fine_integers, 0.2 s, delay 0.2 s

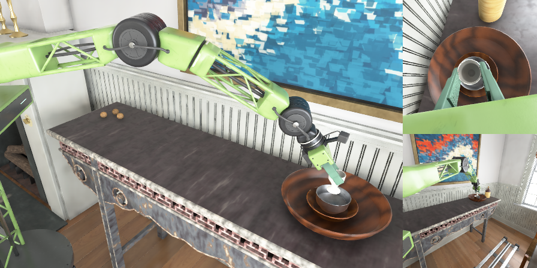R 1261 -336 130, 60 -17 -78, -27 -96 0, 39. Base. Camera 811 -1042 688, 6 87 -48, 100 -7 -1
126136,-33580,13014,28540,-3862,10023,3867,0,0,0

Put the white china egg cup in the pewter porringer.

126475,-33691,8118,28543,-3863,10019,2905,2,6,1
